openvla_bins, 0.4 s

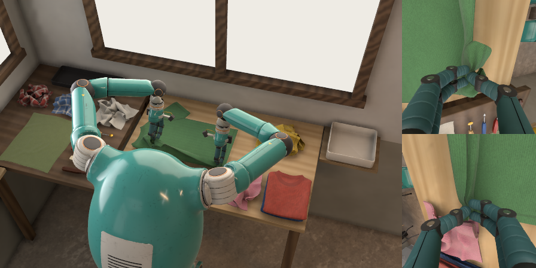R 74 119 2030, -10 89 45, 28 -41 87, 0, tips 0 -6 142, 12 7 145, -12 7 144. L -202 12 2061, -10 84 53, -36 46 -81, 0, tips 0 5 142, 12 -8 144, -12 -8 145. Base. Camera 2407, -2 -66 -75

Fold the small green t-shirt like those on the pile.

125 136 125 139 130 126 0 128 129 127 128 128 128 128 128 128 122 142 117 143 120 110 0 128 128 128 128 128 128 128 128 128 128 128 128
